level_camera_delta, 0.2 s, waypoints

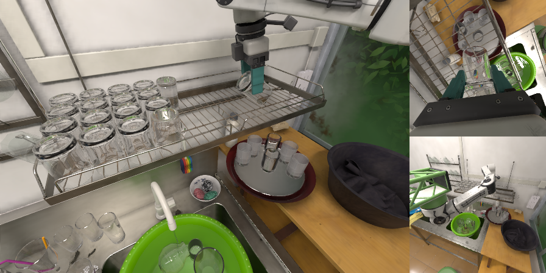R 133 189 482, 20 98 6, 18 3 -98, 59. Base. Head -15 38. Camera 1014, 0 62 79, 100 0 0

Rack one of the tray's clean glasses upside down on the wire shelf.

R483495500498507518490 B500500500
